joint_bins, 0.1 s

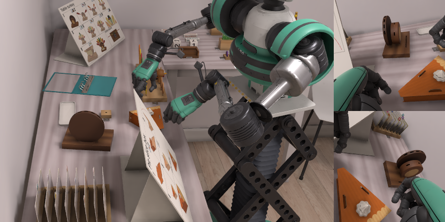R joints -36 62 18 136 57 -52 0, 339 -263 118, 1 0 -100, 85 53 1, 27, tips 16 18 106, 16 75 108, 6 43 74, -10 40 66, -21 39 59. L joints 64 22 -105 128 11 -85 125, 288 -96 103, 2 -40 -92, -100 -7 1, 29, tips 15 -16 124, 15 -78 126, 6 -43 74, -10 -40 66, -21 -39 59. Torso joints 327. Base. Camera 902 1258 978, -34 -80 -50, -93 36 5

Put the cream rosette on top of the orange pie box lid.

126 126 137 128 135 124 122 72 128 128 128 128 128 128 128 128 128 128 128 128 128 128 128 128 128 128 128 128 128 128 77 128 128 128 128 128 128 128 128 128 128 128 128 128 128 128 128 128 128 128
